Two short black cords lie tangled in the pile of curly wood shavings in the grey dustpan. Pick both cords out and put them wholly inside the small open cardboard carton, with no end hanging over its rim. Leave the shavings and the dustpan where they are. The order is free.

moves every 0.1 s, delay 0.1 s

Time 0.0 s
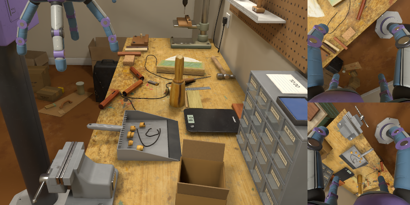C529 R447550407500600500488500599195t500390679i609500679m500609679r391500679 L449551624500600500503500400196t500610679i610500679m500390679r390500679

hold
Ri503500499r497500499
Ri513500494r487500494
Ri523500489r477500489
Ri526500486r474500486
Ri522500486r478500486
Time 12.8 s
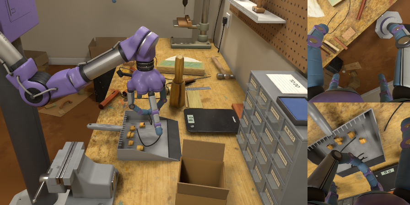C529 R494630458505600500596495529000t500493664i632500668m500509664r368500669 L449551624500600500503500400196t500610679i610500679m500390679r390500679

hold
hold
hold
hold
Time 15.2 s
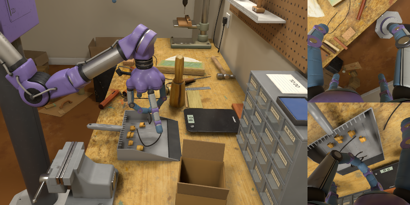C529 R495624457511599500595489531000t500493664i632500668m500509664r368500669 L449551624500600500503500400196t500610679i610500679m500390679r390500679

R508459478499496489500
R513460469498494490500
R516465462496494491500
R519471456496494493500
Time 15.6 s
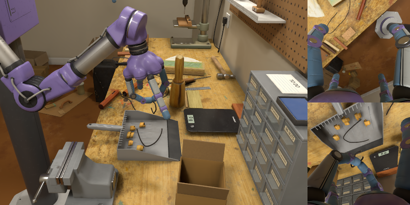C529 R500608445526596498589477538000t500493664i632500668m500509664r368500669 L449551624500600500503500400196t500610679i610500679m500390679r390500679

R520476454495493495500
R520480452495493497500
R521485451495493499500
R522488450495493501500
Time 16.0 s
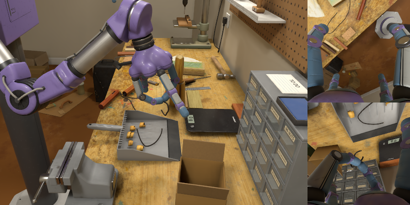C529 R510598422530595494583477550000t500493664i632500668m500509664r368500669 L449551624500600500503500400196t500610679i610500679m500390679r390500679

R523491449496493503500
R523494449497494505500
R522497449497494506500
R522499451498494508500
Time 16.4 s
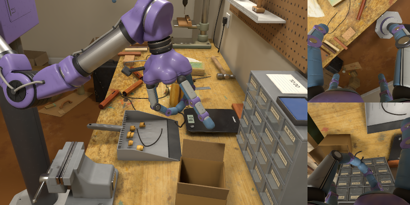C529 R518596402524597493580485558000t500493664i632500668m500509664r368500669 L449551624500600500503500400196t500610679i610500679m500390679r390500679

R521500454499495509500
R518502461500496508500
R514503469501497507500
R512504474501498506500
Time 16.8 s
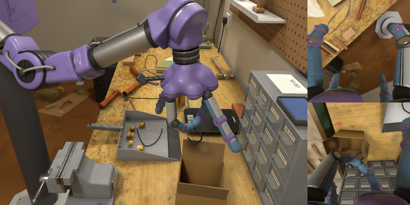C529 R524597385511599496577494563000t500493664i632500668m500509664r368500669 L449551624500600500503500400196t500610679i610500679m500390679r390500679

R512504477501498506500
R509503483500498505500
R506502489500499503500
R506503491500500503500
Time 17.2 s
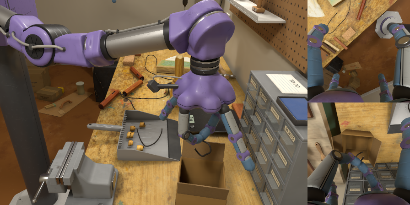C529 R528598377503600499576498565000t500493664i632500668m500509664r368500669 L449551624500600500503500400196t500610679i610500679m500390679r390500679

R506503491501500503500
R504501495500499503500
hold
hold
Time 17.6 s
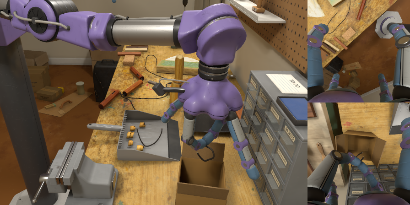C529 R529598375500600500575500566000t500493664i632500668m500509664r368500669 L449551624500600500503500400196t500610679i610500679m500390679r390500679

hold
hold
hold
hold
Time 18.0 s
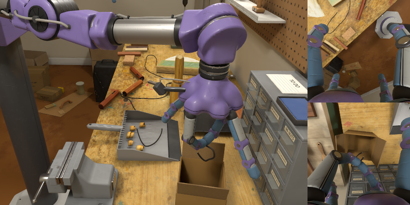C529 R529598375500600500575500566000t500493664i632500668m500509664r368500669 L449551624500600500503500400196t500610679i610500679m500390679r390500679

hold
hold
hold
hold
